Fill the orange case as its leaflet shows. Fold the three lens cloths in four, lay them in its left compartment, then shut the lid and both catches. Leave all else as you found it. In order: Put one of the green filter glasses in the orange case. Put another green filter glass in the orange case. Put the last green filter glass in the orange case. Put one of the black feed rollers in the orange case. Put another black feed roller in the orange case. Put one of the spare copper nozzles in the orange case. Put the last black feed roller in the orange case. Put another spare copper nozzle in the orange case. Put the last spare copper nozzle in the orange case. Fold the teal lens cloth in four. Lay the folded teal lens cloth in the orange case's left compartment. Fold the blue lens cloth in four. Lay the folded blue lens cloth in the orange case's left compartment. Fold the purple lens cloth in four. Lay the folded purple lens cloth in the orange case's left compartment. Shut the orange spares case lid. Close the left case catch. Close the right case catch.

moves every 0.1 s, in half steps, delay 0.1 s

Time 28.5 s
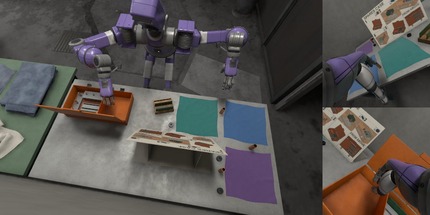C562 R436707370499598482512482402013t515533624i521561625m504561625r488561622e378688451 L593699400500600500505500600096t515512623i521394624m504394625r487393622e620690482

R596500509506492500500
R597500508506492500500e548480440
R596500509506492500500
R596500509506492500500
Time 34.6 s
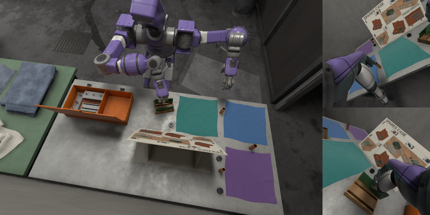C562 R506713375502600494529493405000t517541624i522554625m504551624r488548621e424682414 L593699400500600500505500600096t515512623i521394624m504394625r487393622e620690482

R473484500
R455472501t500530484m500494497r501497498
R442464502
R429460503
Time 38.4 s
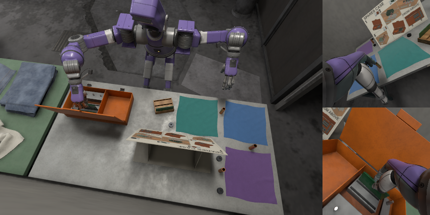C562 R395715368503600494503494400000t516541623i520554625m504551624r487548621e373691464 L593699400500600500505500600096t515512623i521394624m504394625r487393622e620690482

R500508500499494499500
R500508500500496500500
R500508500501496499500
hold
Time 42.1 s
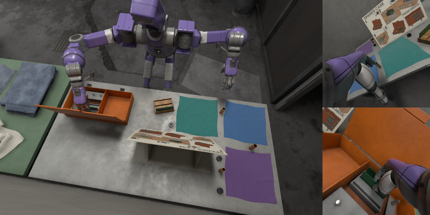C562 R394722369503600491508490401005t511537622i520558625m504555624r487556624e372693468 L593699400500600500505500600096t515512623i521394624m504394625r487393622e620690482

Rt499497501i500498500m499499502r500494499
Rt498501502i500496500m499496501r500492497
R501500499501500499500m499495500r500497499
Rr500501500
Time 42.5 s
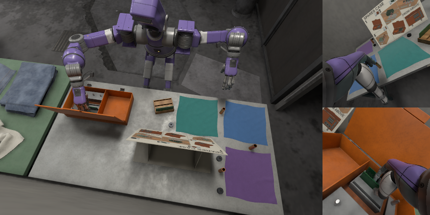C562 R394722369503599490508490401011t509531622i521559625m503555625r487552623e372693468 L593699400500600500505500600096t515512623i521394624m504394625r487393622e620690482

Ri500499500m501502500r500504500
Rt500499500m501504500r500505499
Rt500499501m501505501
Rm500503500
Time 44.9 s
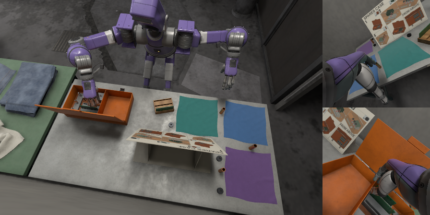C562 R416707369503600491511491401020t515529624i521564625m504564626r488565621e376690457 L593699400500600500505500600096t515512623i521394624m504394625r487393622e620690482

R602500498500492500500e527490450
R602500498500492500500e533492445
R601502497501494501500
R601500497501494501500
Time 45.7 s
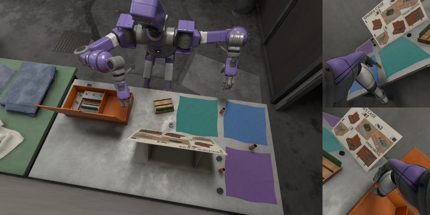C562 R459707368503600492521492403020t515529624i521564625m504564626r488565621e392687433 L593699400500600500505500600096t515512623i521394624m504394625r487393622e620690482

R601500497500492500500
R602500498500492500500
R601502497500494503500
R598508497500494503500
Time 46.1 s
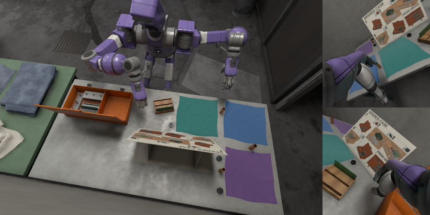C562 R480707367503600493526493404020t515529624i521564625m504564626r488565621e406685422 L593699400500600500505500600096t515512623i521394624m504394625r487393622e620690482

R592518497500494500500
R581530496
R568536497
R550532498
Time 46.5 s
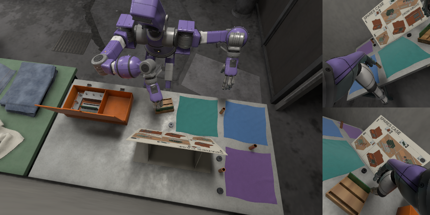C562 R498710367502600494530493405020t515529624i521564625m504564626r488565621e422684415 L593699400500600500505500600096t515512623i521394624m504394625r487393622e620690482

R533522500
R517512501
hold
hold
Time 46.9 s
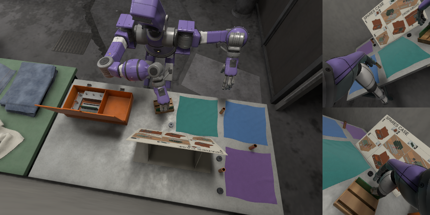C562 R508716366502600494530493405020t515529624i521564625m504564626r488565621e428686413 L593699400500600500505500600096t515512623i521394624m504394625r487393622e620690482

R500500500
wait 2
R500502500
R500508500
R500512500
R500512500
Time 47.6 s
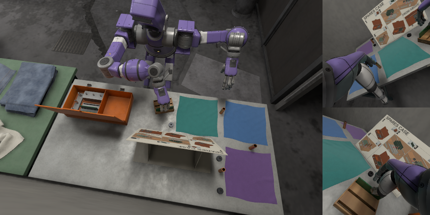C562 R508717366502600493530493405020t515529624i521564625m504564626r488565621e428686413 L593699400500600500505500600096t515512623i521394624m504394625r487393622e620690482

R500512500
R500512500
R500512500
R500512500
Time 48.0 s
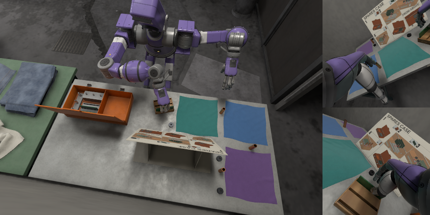C562 R508719366502600493530493405020t515529624i521564625m504564626r488565621e428688413 L593699400500600500505500600096t515512623i521394624m504394625r487393622e620690482

R500512500
R501512501
R501512501500502500500
R500508500
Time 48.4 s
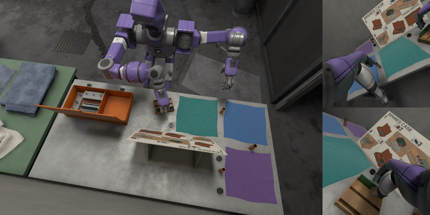C562 R508722366502600493530493405020t515529624i521564625m504564626r488565621e427689413 L593699400500600500505500600096t515512623i521394624m504394625r487393622e620690482

hold
hold
hold
Rt500506500i500496500m500495500r500495500
hold
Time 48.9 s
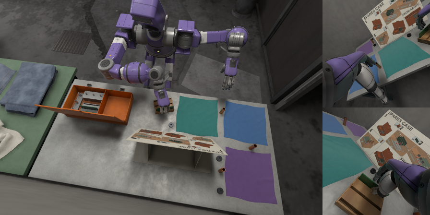C562 R508723367502600493529493405020t515529624i521564625m504564626r488564621e427690413 L593699400500600500505500600096t515512623i521394624m504394625r487393622e620690482

Rt500506500i500496500m500494500r500495500
Rt500505500i500496500m500494500r500495500
Rt500505500i500496500m500494500r500495500
Rt500505500i500496500m500494500r500495500
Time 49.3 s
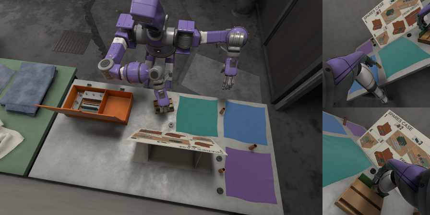C562 R508723367502600493529493405006t515536625i521559625m504556626r488558622e427690413 L593699400500600500505500600096t515512623i521394624m504394625r487393622e620690482

Rt500505500i500495500m500495500r500495500
Rt500502500i500495500m500499499r500496500
Rt500500499
Rt501515494i499494497m500495497r500496500
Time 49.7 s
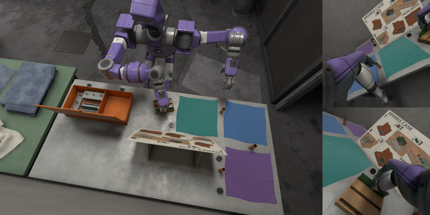C562 R508723367502600493529493405000t515538625i521555626m504553626r488552622e427690413 L593699400500600500505500600096t515512623i521394624m504394625r487393622e620690482

Rt503528488i499488494m500491496r500496500
Rt505536482i499483491m500489495
Rt504534483r501494497
Rr501493496
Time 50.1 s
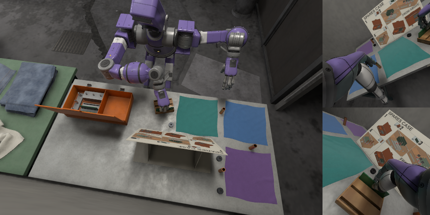C562 R508723367502600493529493405000t515542624i517554625m503552625r487550622e427690413 L593699400500600500505500600096t515512623i521394624m504394625r487393622e620690482

Ri503481491r501494497
Rr501497499
hold
hold
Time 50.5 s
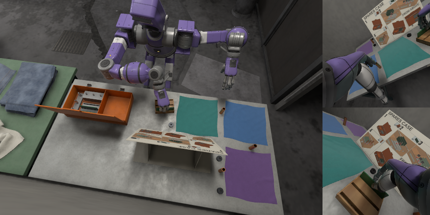C562 R508723366502600493529493405000t517541624i523554625m503550625r488547621e427690413 L593699400500600500505500600096t515512623i521394624m504394625r487393622e620690482

Rt500533483i496482491
R500492500
R500480500
R499462501
R496448501
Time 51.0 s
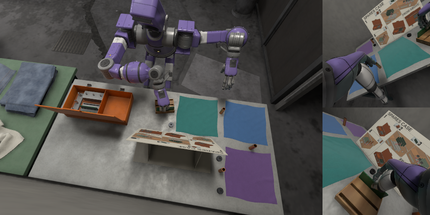C562 R508721366502600493529493405000t518541624i524554625m503550625r488548621e428689413 L593699400500600500505500600096t515512623i521394624m504394625r487393622e620690482

R479442501
R455442501t499533483m502490495r501496498
R433448504
R423452505
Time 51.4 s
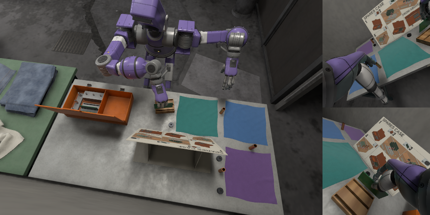C562 R505711367502600493529493405000t518541624i524554625m503550625r488548622e424683414 L593699400500600500505500600096t515512623i521394624m504394625r487393622e620690482

R421462505
R416472504500502500500
R413484506500504500500t498533483m503490494
R410494509501506501500
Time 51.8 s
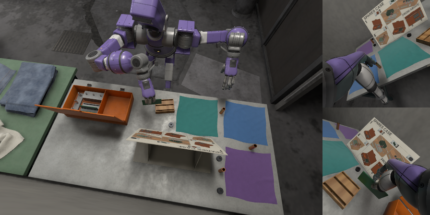C562 R489702368502600493529492405000t518541624i524554625m502550625r488548621e411680420 L593699400500600500505500600096t515512623i521394624m504394625r487393622e620690482

R408498509503508500500
R408500509501508499500t497533483i496481491m499491495
R408500509500508500500
R408498509500508500500
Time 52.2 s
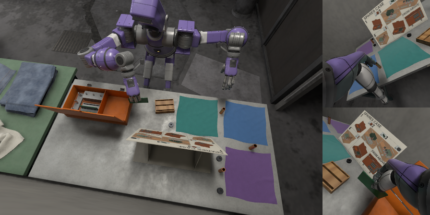C562 R467700370502600493524493403000t518541624i522554625m505551625r488547621e397682429 L593699400500600500505500600096t515512623i521394624m504394625r487393622e620690482

R410500509503506500500t498531483m502490494r500499499
R410500509503506500500
R409498508501508499500
R410498509500508500500m498491495
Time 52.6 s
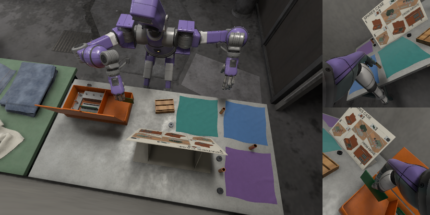C562 R448700372502600494519493402000t516542624i518555625m506551625r488546620e386685440 L593699400500600500505500600096t515512623i521394624m504394625r487393622e620690482

R410500509500508500500
R406500510501508501500
R408500509501506499500t498531484i502480490m501489494r499500500
R408500509501506499500
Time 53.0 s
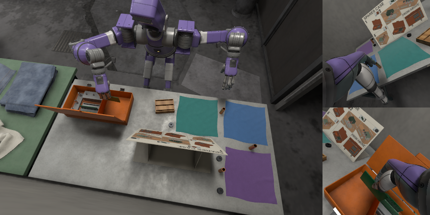C562 R431700373503600494513493401000t515542624i517555625m503551625r488546620e379686451 L593699400500600500505500600096t515512623i521394624m504394625r487393622e620690482

R409500508500508500500
R410498509500508500500i498482491m504488493r501497499e481498547
R415508508500508500500
R426522506501506501500
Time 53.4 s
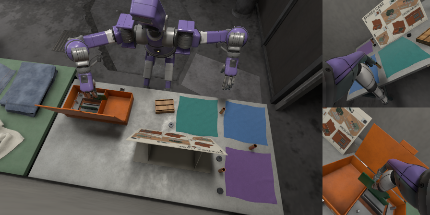C562 R409700375503600494508494401000t515541625i522554625m501550625r487548621e374687461 L593699400500600500505500600096t515512623i521394624m504394625r487393622e620690482

R449540504
R470556500500502500500
R485558498t497532483
R493546498
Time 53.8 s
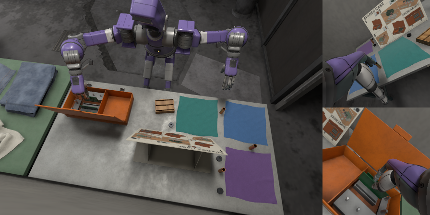C562 R397706376503600494505494400000t515541624i522554625m502550625r487548621e372690468 L593699400500600500505500600096t515512623i521394624m504394625r487393622e620690482

R496528498
R497512500
Rt496532483m504487492r501496498
hold
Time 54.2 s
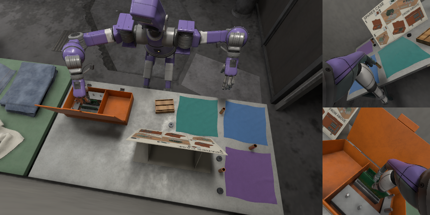C562 R396714376503600494505494400000t515541624i522554625m502550625r487548621e371691470 L593699400500600500505500600096t515512623i521394624m504394625r487393622e620690482

hold
hold
R500504500
R500510500501498501500
R499514501501498504500
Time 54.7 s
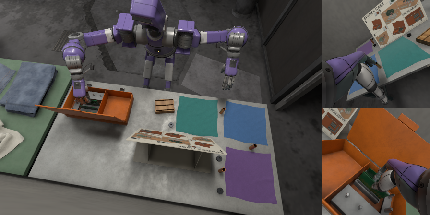C562 R396715376503600494505494400000t515541624i522554625m502550625r487548621e371692470 L593699400500600500505500600096t515512623i521394624m504394625r487393622e620690482

R499512501
R500508503
hold
hold
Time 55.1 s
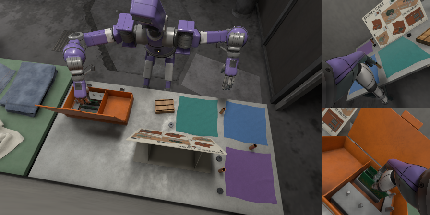C562 R396717376501600495506495400000t515541624i522554625m502550625r487548621e371692471 L593699400500600500505500600096t515512623i521394624m504394625r487393622e620690482

R501500499
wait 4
R499500499
R499502499t495532483
R499506499
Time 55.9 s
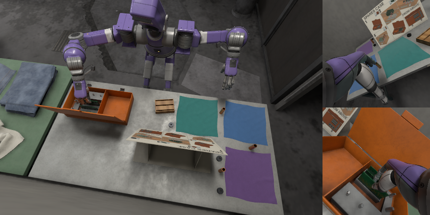C562 R396717376501600495506495400000t515541624i522554625m502550625r487548621e371692471 L593699400500600500505500600096t515512623i521394624m504394625r487393622e620690482

R500508500
R500508500
R500508500
R500508500
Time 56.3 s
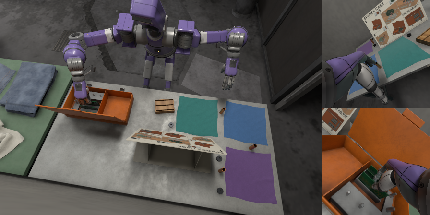C562 R396718376501600495506495400000t515541624i522554625m502550625r487548621e371692471 L593699400500600500505500600096t515512623i521394624m504394625r487393622e620690482

R500508500
R500508500
R500508500
R500510500
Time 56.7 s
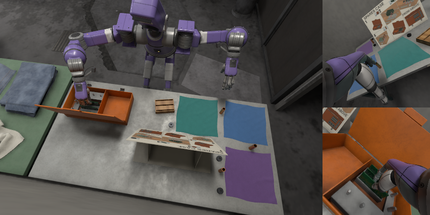C562 R396720376501600495506495400000t515541624i522554625m502550625r487548621e371693471 L593699400500600500505500600096t515512623i521394624m504394625r487393622e620690482

R500510500
R500510500t494532483i498482491
R500508500
R500510500
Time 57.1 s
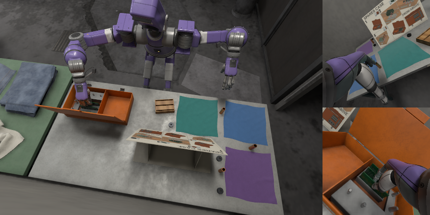C562 R396722376501600494506494400000t515541624i521554625m502550625r487548621e371693472 L593699400500600500505500600096t515512623i521394624m504394625r487393622e620690482

R500512500
hold
R499500499500500500500
hold
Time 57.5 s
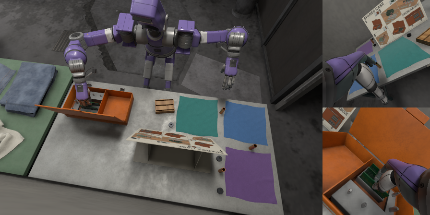C562 R396722376501600494506494400000t514541624i519554625m502550625r487548621e371693472 L593699400500600500505500600096t515512623i521394624m504394625r487393622e620690482

R499502499
hold
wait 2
R499502501503500500500t490509495i500503500m499505502r499506502
Rt489491498i499506501m498511504r498511504
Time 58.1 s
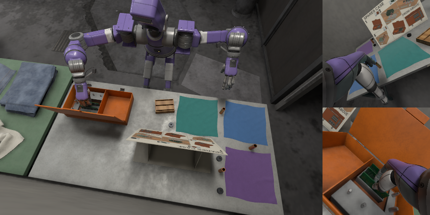C562 R396722376501600494506494400000t514541624i519554625m502550625r487548621e371693472 L593699400500600500505500600096t515512623i521394624m504394625r487393622e620690482

R500502500500502500500t491493497i499506500m498511503r499512504
Rt496491498i500504500m498510503r499507502
Rt499494500i500500499m498508502r500498499
Rt498499501i501497500m501500500r501495498
